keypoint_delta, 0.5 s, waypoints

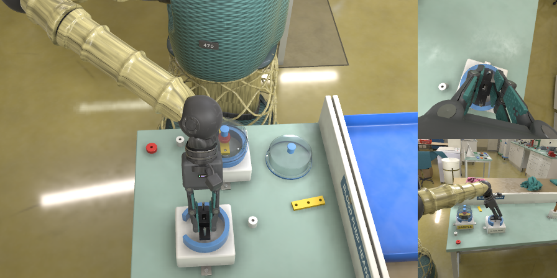R -14 937 501, 3 88 -47, -100 0 -5, 23. Camera 1065, 0 80 61, 100 0 0

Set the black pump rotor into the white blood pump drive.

R501513500476499498522499501
